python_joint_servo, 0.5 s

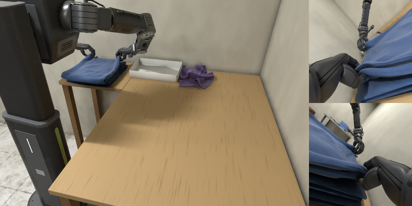R joints 76 28 -121 61 12 39 61, 576 -66 62, 9 44 -90, 19 87 45, 2, tips 14 39 99, 17 53 103, 4 55 103, -10 57 102, -23 58 91. L joints 77 42 -120 74 16 31 56, 561 139 63, 17 -41 -89, -33 83 -45, 6, tips 14 -34 101, 17 -52 104, 3 -54 104, -11 -53 103, -24 -54 92. Torso joints 775. Base. Camera -656 -724 612, 80 27 -54, 32 -95 0
right.servo_j([1.335, 0.493, -2.105, 1.063, 0.204, 0.680, 1.070])
right.gripper.move(0.002)
right.move_thumb(0.014, 0.039, 0.099)
right.move_index(0.017, 0.053, 0.103)
right.move_middle(0.004, 0.055, 0.103)
right.move_ring(-0.010, 0.057, 0.102)
right.move_little(-0.023, 0.058, 0.091)
left.servo_j([1.340, 0.736, -2.091, 1.285, 0.275, 0.547, 0.969])
left.gripper.move(0.006)
left.move_thumb(0.014, -0.034, 0.101)
left.move_index(0.017, -0.052, 0.104)
left.move_middle(0.003, -0.054, 0.104)
left.move_ring(-0.011, -0.053, 0.103)
left.move_little(-0.024, -0.054, 0.092)
torso.move(0.775)
base.move(0.000, 0.000, 0.000)

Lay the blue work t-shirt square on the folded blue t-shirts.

right.servo_j([1.363, 0.477, -2.147, 1.055, 0.176, 0.698, 1.104])
right.gripper.move(0.000)
right.move_thumb(0.016, 0.055, 0.090)
right.move_index(0.017, 0.036, 0.098)
right.move_middle(0.003, 0.045, 0.101)
right.move_ring(-0.010, 0.050, 0.102)
right.move_little(-0.023, 0.051, 0.091)
left.servo_j([1.382, 0.717, -2.149, 1.271, 0.237, 0.574, 1.013])
left.gripper.move(0.000)
left.move_thumb(0.015, -0.048, 0.095)
left.move_index(0.017, -0.039, 0.101)
left.move_middle(0.003, -0.046, 0.103)
left.move_ring(-0.011, -0.048, 0.103)
left.move_little(-0.023, -0.050, 0.092)
